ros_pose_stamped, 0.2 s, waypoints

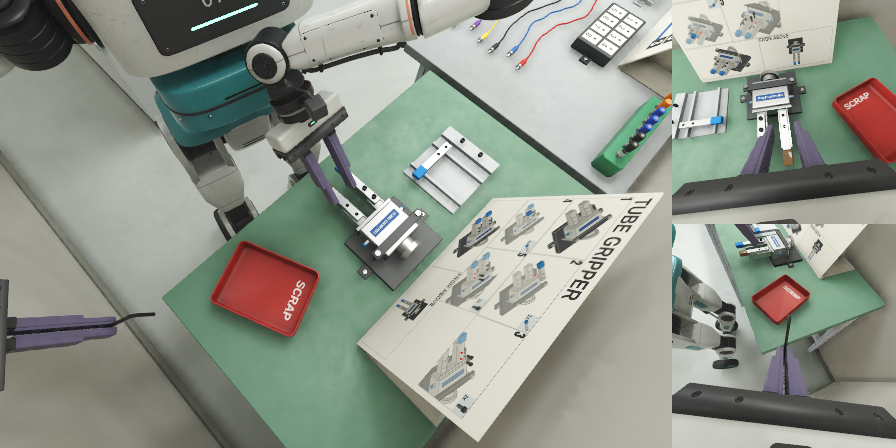R 404 -364 141, 16 55 -82, 96 -28 0, 4. L 366 68 93, 56 14 -82, 25 -97 0, 36. Base. Camera 605 -102 703, -28 20 -94, 51 86 3
right_pose: {position: {x: 0.4040, y: -0.3645, z: 0.1413}, orientation: {x: -0.763, y: -0.573, z: -0.239, w: 0.181}}
right_gripper: {position: 0.0038}
left_pose: {position: {x: 0.3659, y: 0.0677, z: 0.0930}, orientation: {x: -0.946, y: -0.119, z: -0.298, w: 0.039}}
left_gripper: {position: 0.0363}
base: {forward: 0.0000, left: 0.0000, turn_left: 0.000}

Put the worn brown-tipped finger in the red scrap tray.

right_pose: {position: {x: 0.4040, y: -0.3644, z: 0.1414}, orientation: {x: -0.763, y: -0.573, z: -0.239, w: 0.181}}
right_gripper: {position: 0.0000}
left_pose: {position: {x: 0.3659, y: 0.0677, z: 0.0770}, orientation: {x: -0.946, y: -0.119, z: -0.298, w: 0.039}}
left_gripper: {position: 0.0323}
base: {forward: -0.0002, left: 0.0000, turn_left: 0.000}
